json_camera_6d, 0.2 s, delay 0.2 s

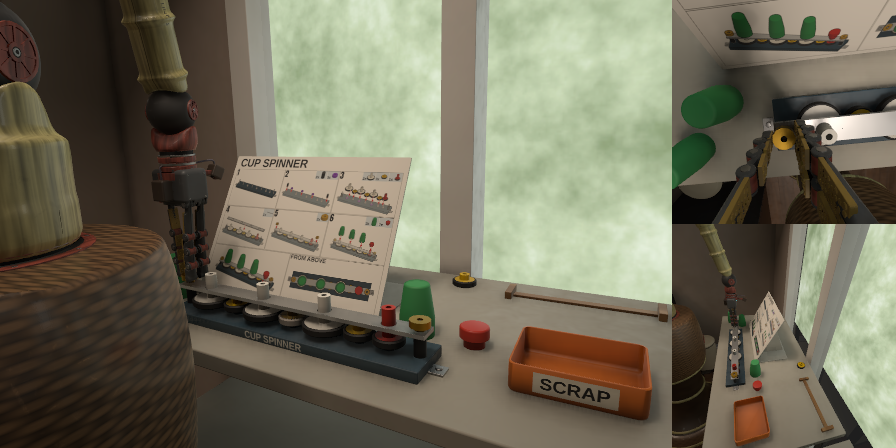R -268 78 886, 4 98 21, 82 9 -57, 27. Camera 338, -4 -98 -21
{"arm": {"position": [-0.268, 0.078, 0.886], "rotation": [0.577, -0.197, 0.792, 0.815, 0.088, -0.572], "gripper": 0.027}}

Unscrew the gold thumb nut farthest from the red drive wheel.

{"arm": {"position": [-0.270, 0.077, 0.884], "rotation": [0.583, -0.192, 0.790, 0.812, 0.090, -0.577], "gripper": 0.037}}
